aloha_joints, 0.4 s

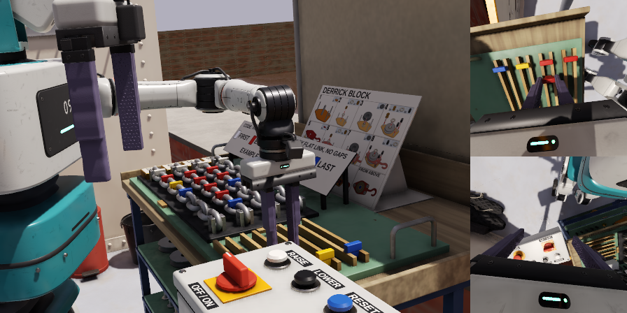R joints 144 57 -100 119 -46 106 -114, 290 -235 329, 0 0 -100, 0 100 0, 128. L joints 86 29 -87 95 -94 91 5, 469 104 65, 0 0 -100, -88 -47 0, 33. Torso joints 367. Base. Camera 470 -797 454, -8 97 -24, 99 7 -8
[1.493, 0.498, -1.525, 1.663, -1.641, 1.586, 0.083, 0.26, 2.511, 0.991, -1.738, 2.080, -0.807, 1.855, -1.982, 1.00, 0.367, 0.000, 0.000, 0.000]

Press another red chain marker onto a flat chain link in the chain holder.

[1.580, 0.624, -1.449, 1.749, -1.543, 1.695, 0.047, 0.18, 2.510, 0.991, -1.739, 2.083, -0.808, 1.852, -1.981, 1.00, 0.368, 0.000, 0.000, 0.000]
